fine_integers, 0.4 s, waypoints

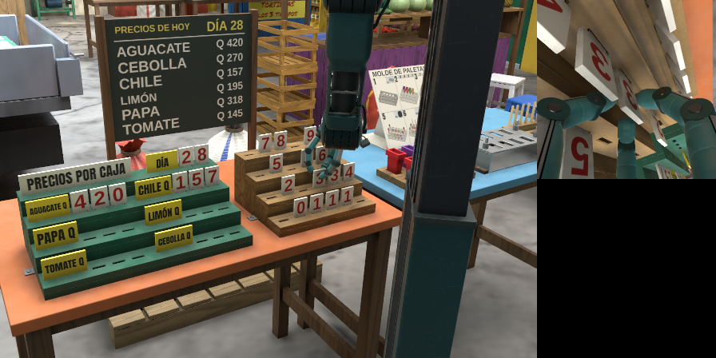R 143 -405 116, 31 26 -92, 29 89 35, 25, tips 0 -21 153, 18 10 153, -18 11 153. Base. Camera 60 1063 709, 14 -91 -39, -99 -16 2
14308,-40488,11645,4997,27963,4568,2499,0,-2063,15275,1797,1037,15278,-1819,1050,15254,0,0,0

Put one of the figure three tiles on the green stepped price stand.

14382,-40567,11024,5100,27855,4632,700,0,-1061,15277,993,562,15282,-1041,590,15262,-1,3,-6
